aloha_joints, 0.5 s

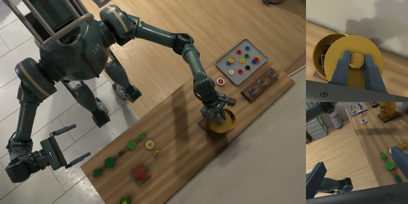R joints 42 50 1 111 -58 89 -24, 392 -209 271, 11 93 -36, 98 -15 -9, 110. L joints 80 37 -52 77 -133 85 36, 679 293 195, 67 9 -74, 15 -99 2, 23. Torso joints 266. Base. Camera 620 -41 1047, -21 18 -96, 63 77 0
[1.397, 0.641, -0.904, 1.339, -2.325, 1.475, 0.635, 0.21, 0.735, 0.876, 0.020, 1.942, -1.020, 1.556, -0.412, 1.00, 0.266, 0.000, 0.000, 0.000]

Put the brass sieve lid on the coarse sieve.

[1.392, 0.656, -0.899, 1.319, -2.317, 1.455, 0.607, 0.09, 0.734, 0.877, 0.020, 1.943, -1.020, 1.556, -0.412, 1.00, 0.266, 0.000, 0.000, 0.000]
